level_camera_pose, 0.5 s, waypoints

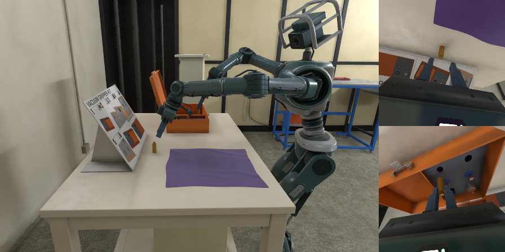R 59 323 1374, -42 91 5, -12 0 -99, 16. L -125 346 977, -42 91 -1, 5 1 -100, 40. Base. Camera 441, 0 31 95, 100 -1 0
R515581594458591505488500401016 L469586494458591499505501400040 B500500500

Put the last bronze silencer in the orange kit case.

R515587593458591505488500401001 L467592495458591499505501400040
